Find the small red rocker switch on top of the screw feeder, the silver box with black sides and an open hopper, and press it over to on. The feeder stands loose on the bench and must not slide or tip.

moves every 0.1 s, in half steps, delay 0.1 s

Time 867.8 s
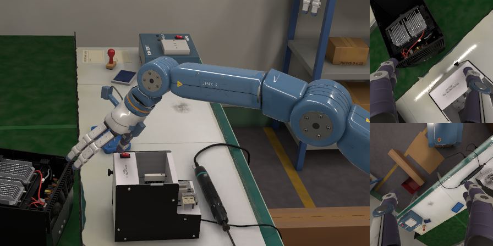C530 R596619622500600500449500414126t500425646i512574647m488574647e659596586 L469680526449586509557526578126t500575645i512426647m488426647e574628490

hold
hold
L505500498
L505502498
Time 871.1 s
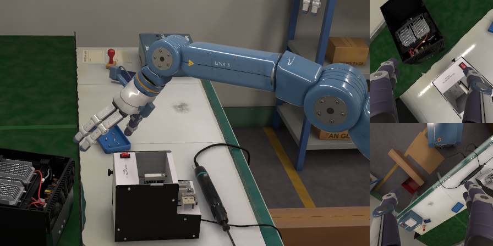C530 R597619622500600500449500414126t500425646i512574647m488574647e659596585 L474666524449585509557526578126t500575645i512426647m488426647e578618487

L526468488
L517478492
L508490497
hold
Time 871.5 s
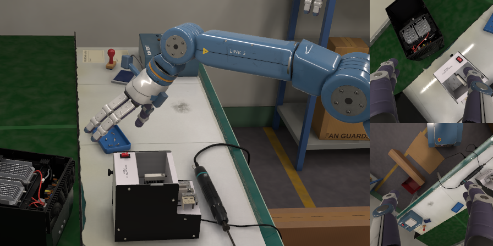C530 R597619622500600500449500414126t500425646i512574647m488574647e658597586 L479659521449585509557526578126t500575645i512426647m488426647e582611485

hold
hold
hold
hold
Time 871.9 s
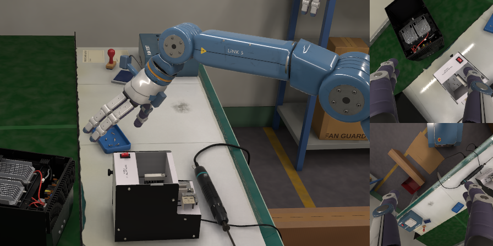C530 R596620623500600500449500414126t500425646i512574647m488574647e658597586 L479660522449586509557526578126t500575645i512426647m488426647e583611484

L509494495
L507492494
hold
L503498499
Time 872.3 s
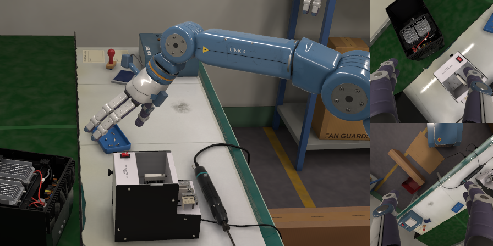C530 R597619622500600500449500414126t500425646i512574647m488574647e659596585 L479659521449586509557526578126t500575645i512426647m488426647e583610484

hold
hold
hold
hold
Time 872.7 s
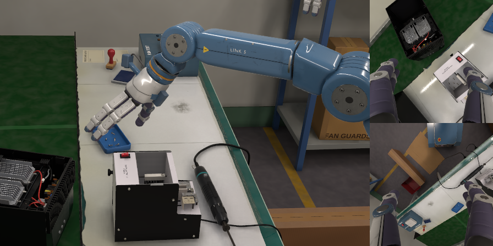C530 R597619622500600500449500414126t500425646i512574647m488574647e658597586 L479659521449586509557526578126t500575645i512426647m488426647e583611484

hold
hold
hold
hold
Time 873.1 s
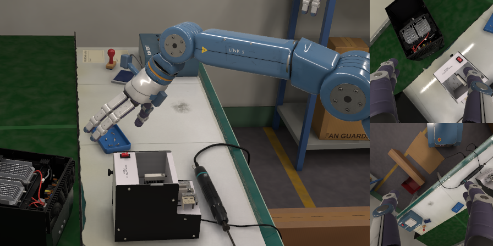C530 R596619622500600500449500414126t500425646i512574647m488574647e659596586 L479659522449586509557526578126t500575645i512426647m488426647e583610484

hold
hold
hold
hold
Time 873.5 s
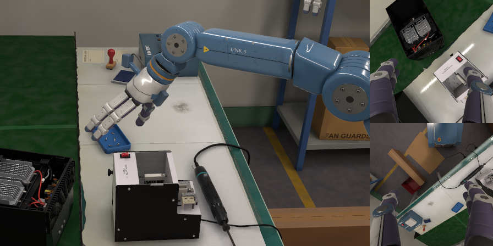C530 R597619622500600500449500414126t500425646i512574647m488574647e659596586 L480659521449586509557526578126t500575645i512426647m488426647e583610484

hold
hold
hold
hold
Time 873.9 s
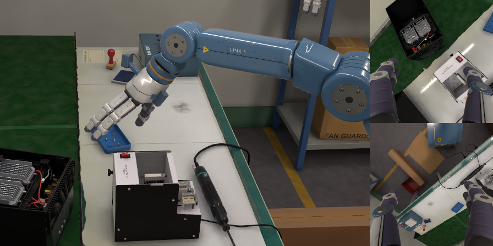C530 R597619622500600500449500414126t500425646i512574647m488574647e658597586 L479659521449586509557526578126t500575645i512426647m488426647e583611484

done
